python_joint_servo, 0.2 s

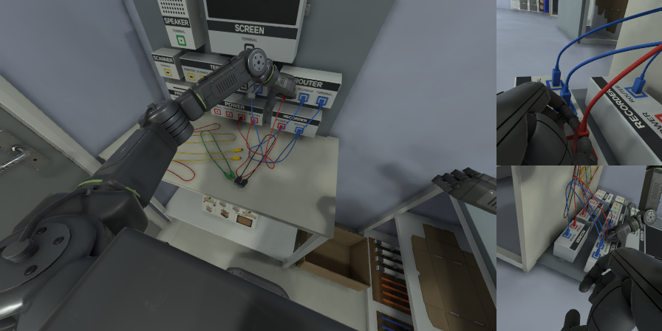R joints -18 65 26 118 99 -40 -103, 503 -361 1055, 90 -8 -42, 9 100 0, 13, tips 15 22 90, 15 57 91, 6 36 62, -8 34 55, -18 33 50. L joints 77 26 -61 61 88 -54 -80, 722 100 1061, 66 -2 -75, 2 100 0, 2, tips 16 -29 91, 15 -49 92, 5 -38 52, -9 -37 47, -18 -35 43. Torso joints 733. Base. Head 21 52. Camera 124 24 1396, 57 22 -79, 35 -94 0
right.servo_j([-0.320, 1.138, 0.451, 2.063, 1.732, -0.692, -1.800])
right.gripper.move(0.013)
right.move_thumb(0.015, 0.022, 0.090)
right.move_index(0.015, 0.057, 0.091)
right.move_middle(0.006, 0.036, 0.062)
right.move_ring(-0.008, 0.034, 0.055)
right.move_little(-0.018, 0.033, 0.050)
left.servo_j([1.351, 0.448, -1.073, 1.069, 1.539, -0.941, -1.398])
left.gripper.move(0.002)
left.move_thumb(0.016, -0.029, 0.091)
left.move_index(0.015, -0.049, 0.092)
left.move_middle(0.005, -0.038, 0.052)
left.move_ring(-0.009, -0.037, 0.047)
left.move_little(-0.018, -0.035, 0.043)
torso.move(0.733)
base.move(0.000, 0.000, 0.000)
head.move(0.358, 0.908)

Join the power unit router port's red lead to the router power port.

right.servo_j([-0.320, 1.139, 0.452, 2.064, 1.732, -0.692, -1.799])
right.move_thumb(0.015, 0.021, 0.090)
right.move_little(-0.018, 0.033, 0.049)
left.servo_j([1.350, 0.450, -1.073, 1.072, 1.538, -0.941, -1.395])
left.gripper.move(0.000)
left.move_thumb(0.016, -0.028, 0.091)
left.move_index(0.015, -0.050, 0.092)
left.move_ring(-0.009, -0.036, 0.046)
left.move_little(-0.019, -0.035, 0.043)
